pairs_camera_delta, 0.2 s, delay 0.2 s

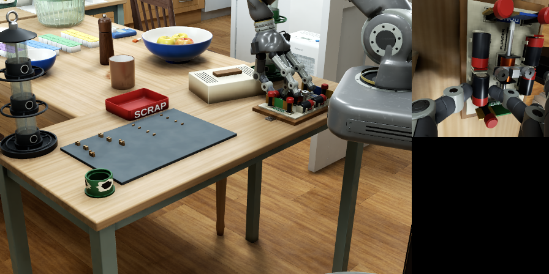R 209 -140 1718, 21 96 20, 67 1 -74, 24, tips 0 -25 175, 30 103 173, 0 23 178, -30 95 176. Base. Camera 1403, 1 -91 -42

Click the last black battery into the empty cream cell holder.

position x=+1 y=-9 z=-4 rotation rx=+1.7 ry=-0.6 rz=+1.3 grip=+2 thumb thumb_x=+0 thumb_y=-1 thumb_z=+0 index index_x=+0 index_y=+11 index_z=-6 middle middle_x=+0 middle_y=+1 middle_z=+0 ring ring_x=+0 ring_y=+13 ring_z=-7 | base forward=+0 left=+0 turn_left=+0.0
